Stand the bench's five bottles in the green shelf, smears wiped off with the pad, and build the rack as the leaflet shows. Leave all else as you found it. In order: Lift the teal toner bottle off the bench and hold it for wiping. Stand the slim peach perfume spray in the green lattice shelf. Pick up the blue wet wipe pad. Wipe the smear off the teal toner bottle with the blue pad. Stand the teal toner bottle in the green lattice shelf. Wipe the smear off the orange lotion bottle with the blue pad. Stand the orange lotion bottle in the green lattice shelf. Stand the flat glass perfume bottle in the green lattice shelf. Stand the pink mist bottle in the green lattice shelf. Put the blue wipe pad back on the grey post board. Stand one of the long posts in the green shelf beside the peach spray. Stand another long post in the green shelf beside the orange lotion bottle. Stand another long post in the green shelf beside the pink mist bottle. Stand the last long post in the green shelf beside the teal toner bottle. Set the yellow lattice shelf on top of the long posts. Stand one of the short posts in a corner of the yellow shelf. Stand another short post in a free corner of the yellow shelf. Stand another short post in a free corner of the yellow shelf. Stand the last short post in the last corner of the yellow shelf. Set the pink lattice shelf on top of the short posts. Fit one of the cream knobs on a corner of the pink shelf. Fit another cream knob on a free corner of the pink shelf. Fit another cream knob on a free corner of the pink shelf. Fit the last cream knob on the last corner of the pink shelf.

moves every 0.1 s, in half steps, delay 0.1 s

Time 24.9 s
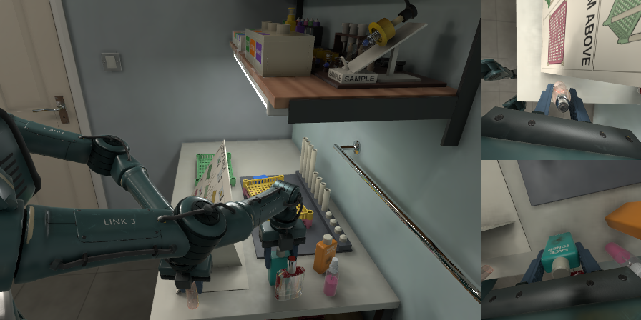C526 R526656404500600500599500515056e482582346 L470659384502597526600499493030e418585422

hold
L500500500500500500497
hold
L500500500500500500497
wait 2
R500492500 L500492500
R500482500 L500482500
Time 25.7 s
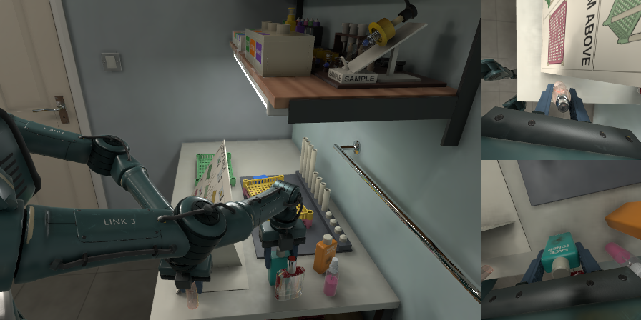C526 R526656404500600500599500515056e482582346 L470659384502597526600500493029e418585422

R500468500 L500468500
R500454503501498498500 L496456499499502502500
R497430513504488495500 L472438491495512506500
R494410524506478492500 L445426485493524509500
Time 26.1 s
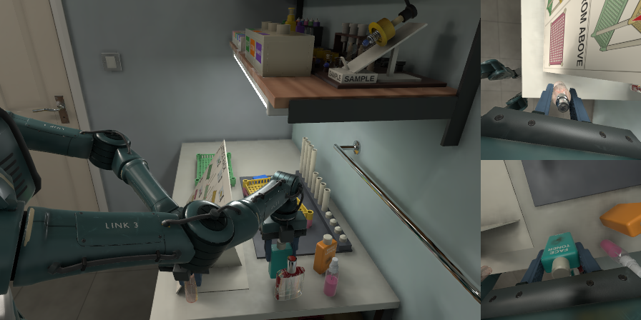C526 R526648405501600500599499517056e485581342 L469651383502597525600500491029e419582424

R495398516510476487500 L432422500491532511500
R494398501511476486500 L430422524490532513500
R489404479510480480500e537480420 L436422544490532513500
R480412464511482476500 L442424551490532510500
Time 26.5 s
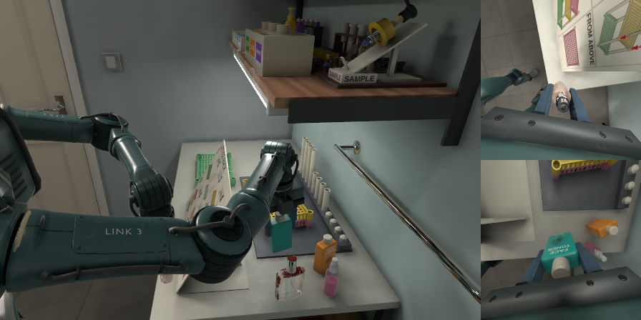C526 R524625405513599510593484534056e493576328 L454633387499598517594507466029e413573440

R471420450512484471500 L444422555488534509500
R465428440512488471500 L447420555489536507500
R465434435509490472500 L447420555489536504500
R467434431508490473500 L445420554490534503500
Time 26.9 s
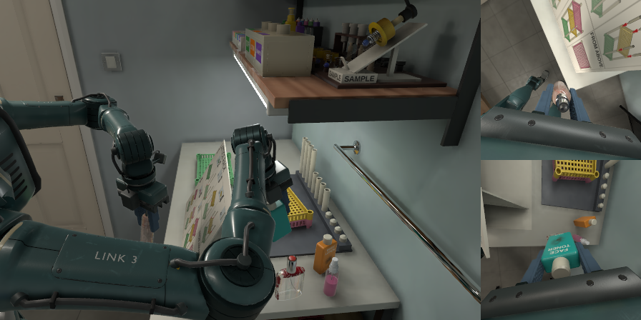C526 R517609393533592520583462541056e498574308 L443616399498600510582507443029e401564455

R472430432507490478500 L444422553490532500500
R476426433506490482500e501468427 L444422553491532498500
R482422435504490485500e499462433 L445422554490530500500
R488418437504490488500e496462431 L450428552490526500500
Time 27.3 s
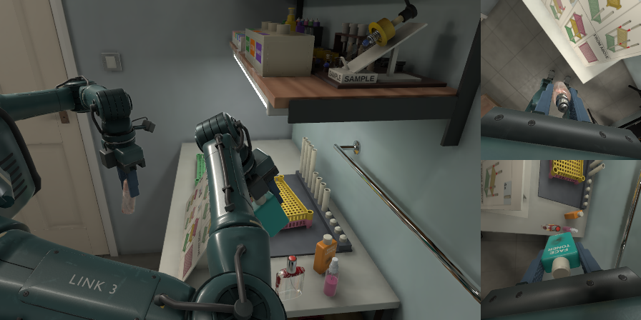C526 R513595380543586527574449544056e498570295 L432601408500600504568503427029e388558464

R495418438503488492500 L469456534494516501500
R498416440504488495500 L489484511
R503416441502490497500
R503420444502490497500
